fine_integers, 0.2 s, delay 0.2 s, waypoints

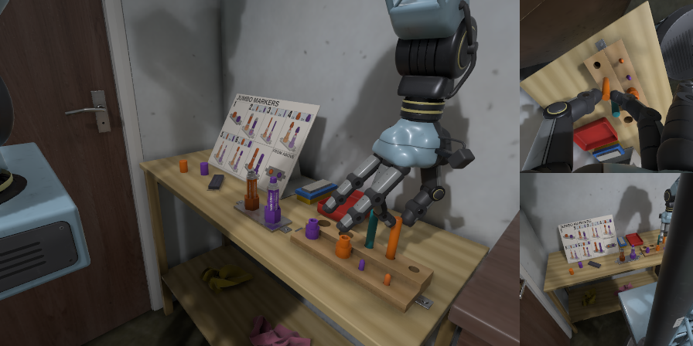R 628 -292 925, 0 0 -100, -83 55 0, 12, tips 0 -20 176, 30 120 162, 0 16 178, -30 122 160. Camera 134 -455 1179, 63 69 -36, 74 -67 1
62801,-29237,92511,14840,-27644,29,1202,0,-1958,17567,3034,11954,16163,0,1574,17760,-3034,12158,15974

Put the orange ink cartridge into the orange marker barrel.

62205,-28934,97259,14842,-27644,30,0,0,-1034,17264,3034,10683,17074,0,387,17292,-3034,10977,16897
